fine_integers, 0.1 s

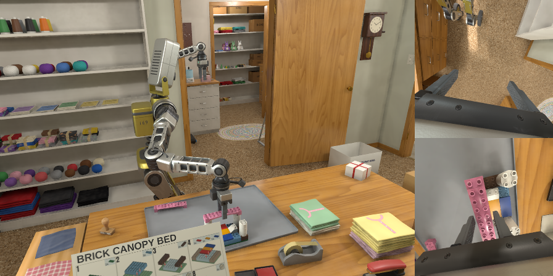R 190 -657 109, 0 0 -100, 4 -100 0, 41. L 386 337 527, 0 0 -100, 0 100 0, 110. Base. Camera -92 -1557 795, 24 91 -35, 96 -27 -4
18961,-65679,10866,31406,665,44,4073,38559,33734,52736,-23,31407,5,11000,0,0,0

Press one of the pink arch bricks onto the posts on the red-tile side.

19009,-65727,12229,31406,659,41,4073,38559,33747,52750,-23,31407,1,11000,0,0,0
